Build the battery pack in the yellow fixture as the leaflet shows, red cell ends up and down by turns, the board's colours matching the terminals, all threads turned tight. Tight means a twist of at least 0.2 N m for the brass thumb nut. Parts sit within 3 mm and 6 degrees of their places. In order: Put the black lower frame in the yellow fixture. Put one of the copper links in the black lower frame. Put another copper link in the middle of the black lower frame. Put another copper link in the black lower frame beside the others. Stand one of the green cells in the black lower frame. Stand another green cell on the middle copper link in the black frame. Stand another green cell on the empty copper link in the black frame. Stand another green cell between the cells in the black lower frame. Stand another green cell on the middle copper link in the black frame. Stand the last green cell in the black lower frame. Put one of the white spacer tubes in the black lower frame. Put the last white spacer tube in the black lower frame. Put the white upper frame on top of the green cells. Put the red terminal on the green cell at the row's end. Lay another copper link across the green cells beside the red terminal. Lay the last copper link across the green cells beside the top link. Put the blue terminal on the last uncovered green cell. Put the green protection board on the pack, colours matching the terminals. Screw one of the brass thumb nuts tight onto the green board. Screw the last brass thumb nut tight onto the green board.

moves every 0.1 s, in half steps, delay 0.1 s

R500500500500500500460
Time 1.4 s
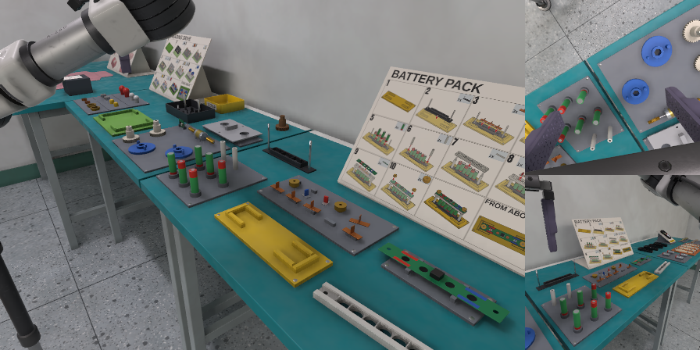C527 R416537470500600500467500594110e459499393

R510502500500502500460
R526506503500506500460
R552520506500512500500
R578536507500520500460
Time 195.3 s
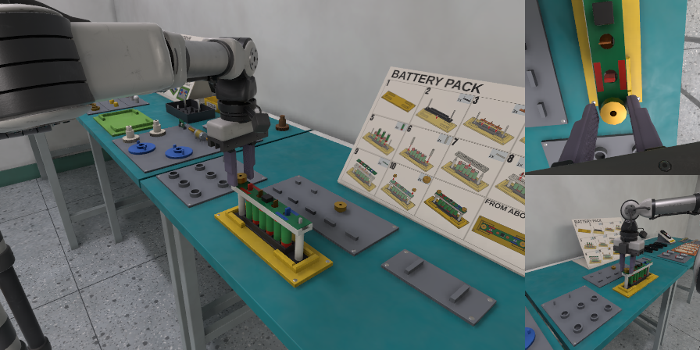C527 R486581404500600500435500424032e449513322

R500500500500396500500
R500500500500396500500
R500500500500396500500
R500500500498396499500
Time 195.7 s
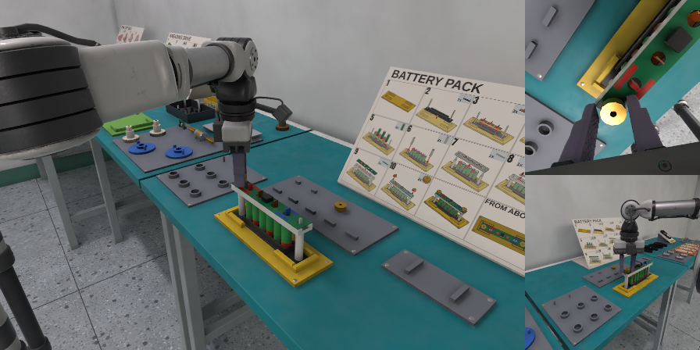C527 R486581404500600501507501400032e450518321

R500500500500396500500
R500500500500394500500
R500500500500396500500
R500500500500396500500
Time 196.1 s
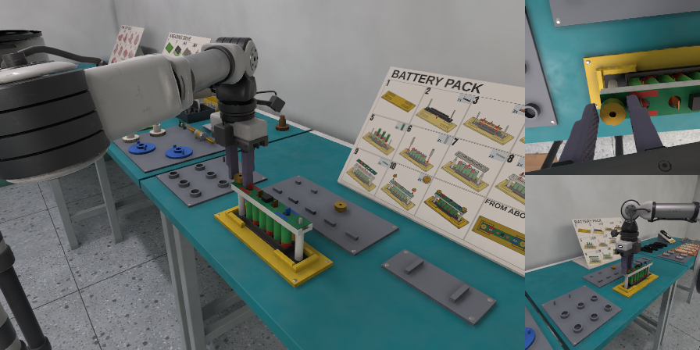C527 R486581404500600501576500435032e450523321

R500500500498396499500
R500500500498396499500
R500500500500396500500
R500500500499396502500
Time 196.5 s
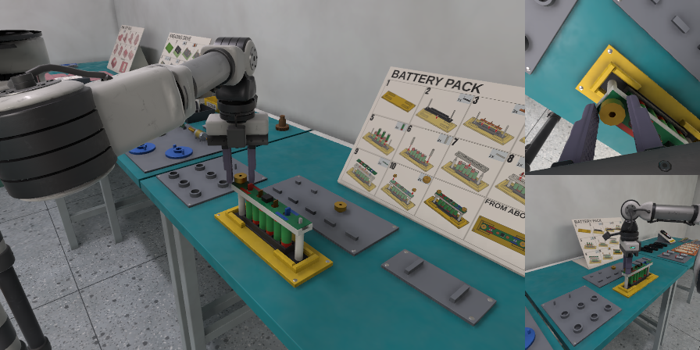C527 R486581404500600500600500507032e451526321

R500500500500396500500
R500500500500394500500
R501502498498394499500
R500502500498396499500e505524503
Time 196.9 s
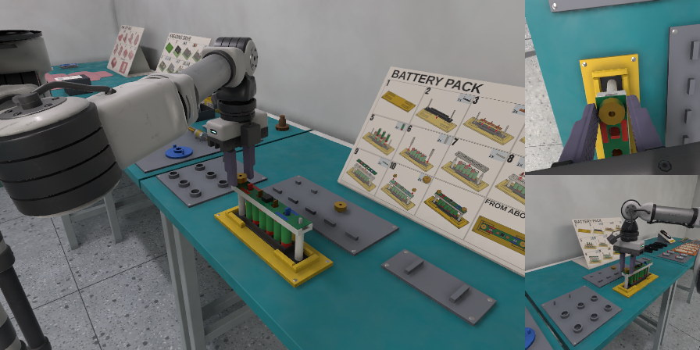C527 R486581404500600500565500576032e452530321

R500500500500396500500
R500500500500396500500
R501500498498396499481
R500500500497396501500
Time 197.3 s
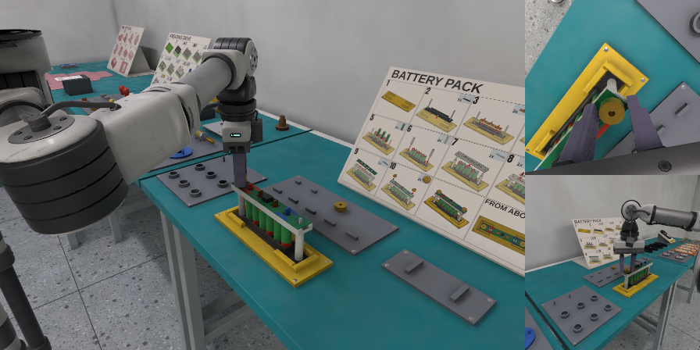C527 R486581404500600500492500600032e452534321

R500500500499404502500
R500500500500440500500
R500500500500478500500
R500500500500496500500
